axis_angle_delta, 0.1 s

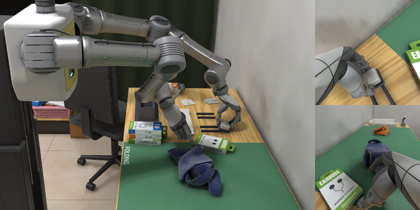R 578 32 876, 57 1 -82, 1 -100 -1, 53, tips 11 4 134, 16 99 135, 7 47 80, -11 44 71. L 748 182 853, -21 1 -98, -98 6 21, 37, tips 14 -22 134, 25 -75 136, 6 -75 136, -11 -75 131. Base. Camera 387 -1277 1636, 4 90 -43, 100 -3 2

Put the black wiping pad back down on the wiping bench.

right position: 0.0 0.0 0.0; thumb: 0.0 0.0 0.0; index: 0.0 -0.1 0.0; middle: 0.0 0.0 0.0; ring: 0.0 0.0 0.0
left position: 0.0 0.0 0.1; rotation: -0.07 -1.00 0.00 0.5; gripper: 2.2; thumb: 0.0 -0.7 -0.2; index: 0.0 0.3 -0.1; middle: 0.0 0.0 -0.1; ring: 0.0 0.4 0.0
base: 0.0 0.0 0.0
